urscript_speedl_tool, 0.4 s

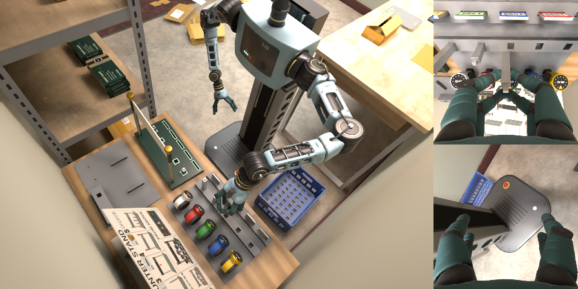R 170 1317 1067, 34 79 -51, -89 45 11, 112, tips 19 -66 131, 19 66 131, -19 66 131, -19 -66 131. L 108 910 311, -33 91 -27, 64 0 -77, 8, tips 19 12 130, 19 -12 129, -19 -4 128, -19 6 128. Base. Camera 1880, 8 85 52, 100 -9 0

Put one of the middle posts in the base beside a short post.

speedl(in_tool([0.000, 0.000, 0.000, 0.00, 0.00, 0.00]), a=5) # right
rq_move(0) # right
set_thumb([0.000, 0.000, 0.000]) # right
set_index([0.000, 0.000, 0.000]) # right
set_middle([0.000, 0.000, 0.000]) # right
set_ring([0.000, 0.000, 0.000]) # right
speedl(in_tool([-0.069, -0.213, -0.113, 0.02, 0.00, 0.04]), a=5) # left
rq_move(255) # left
set_thumb([0.000, 0.000, 0.000]) # left
set_index([0.000, 0.000, 0.000]) # left
set_middle([0.000, 0.000, 0.000]) # left
set_ring([0.000, 0.000, 0.000]) # left
set_base([0.000, 0.000, 0.000])
